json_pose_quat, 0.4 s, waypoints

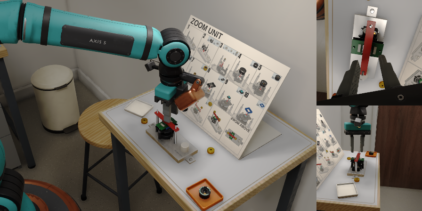R 521 -322 104, 0 0 -100, 97 26 0, 34. Camera -96 -921 814, 54 57 -62, 72 -69 -1
{"arm": {"position": [0.521, -0.322, 0.104], "rotation": [0.001, -0.608, -0.794, 0.001], "gripper": 0.034}}

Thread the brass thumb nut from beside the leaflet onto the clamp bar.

{"arm": {"position": [0.536, -0.363, 0.110], "rotation": [0.002, -0.154, -0.988, 0.001]}}
